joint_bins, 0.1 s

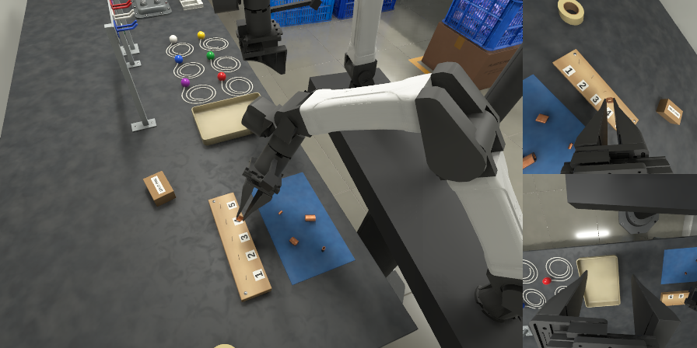R joints -3 8 90 86 90 0, 305 -314 204, -8 0 -100, 5 100 0, 75. L joints 49 44 78 46 127 -70, 471 36 92, 57 26 -78, 78 -48 41, 12. Camera 513 358 634, -15 -60 -79, -97 23 1

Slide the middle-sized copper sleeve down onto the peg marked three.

128 128 128 128 128 128 255 127 128 128 128 128 114 6
